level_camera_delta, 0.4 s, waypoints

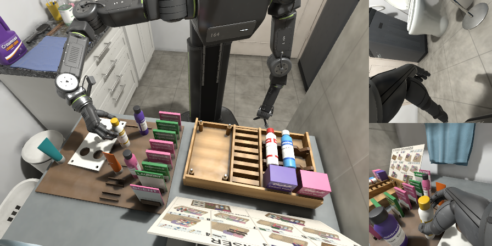R -255 537 418, 71 71 6, 9 0 -100, 46, tips 13 10 104, 20 69 106, 5 69 105, -8 34 55, -18 33 50. L 463 1036 874, -25 87 42, -88 -3 -47, 81, tips 13 10 103, 18 -89 104, 3 -90 105, -11 -90 102, -24 -88 86. Base. Camera 1428, -3 78 63, 100 4 0

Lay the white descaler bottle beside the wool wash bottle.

R499535500500500500492t500505500i500495500m500495500r500500500l500500500 L500500500t500500500 B500500500
